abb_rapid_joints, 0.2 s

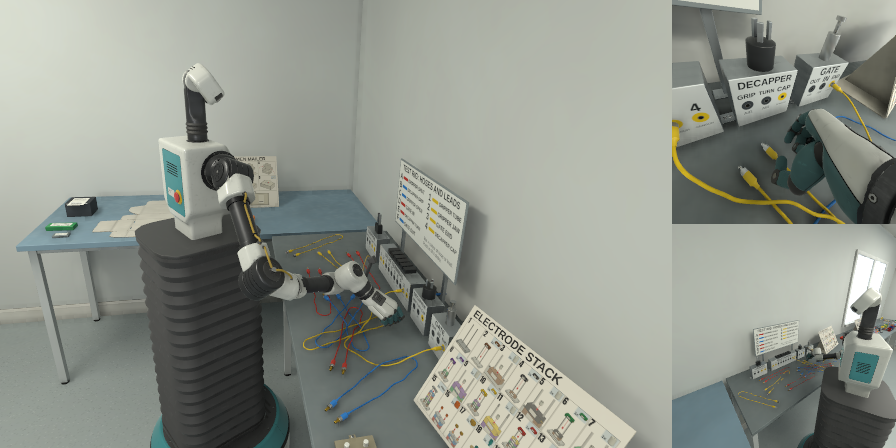R joints -23 48 98 0 -52 114, 366 -544 30, 42 9 -90, 22 -98 0, 11, tips 17 28 106, 18 66 108, 7 43 74, -10 41 66, -22 39 60. Torso joints 419. Base. Camera -600 -1321 846, 63 69 -37, 75 -66 4
MoveAbsJ [-23.3,47.7,97.7,0.4,-52.1,114.3], vmax, fine, tool0;
g_MoveTo 11.5;
Set_thumb [17.3,28.0,106.2];
Set_index [17.5,65.8,107.5];
Set_middle [6.5,43.3,74.4];
Set_ring [-9.7,40.6,65.5];
Set_little [-21.6,38.8,59.7];
Set_torso [418.5];
Set_base [0.0,0.0,0.0];

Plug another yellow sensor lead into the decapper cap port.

MoveAbsJ [-18.3,42.6,94.0,-1.3,-52.2,109.7], vmax, fine, tool0;
g_MoveTo 11.9;
Set_thumb [17.2,27.6,106.3];
Set_index [17.3,65.3,107.4];
Set_middle [6.5,43.6,74.0];
Set_ring [-9.7,40.6,65.2];
Set_little [-21.2,39.3,59.3];
